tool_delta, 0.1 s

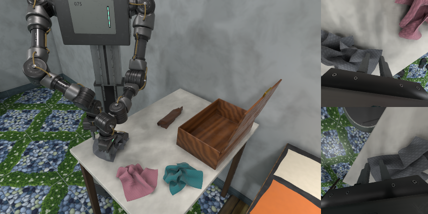R -318 793 835, 0 100 0, 100 0 9, 27. L -222 793 712, 0 100 0, -24 0 -97, 27. Base. Camera 822, 2 57 82, 100 -4 0

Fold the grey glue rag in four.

R500500511500500500500 L500500510500500500500
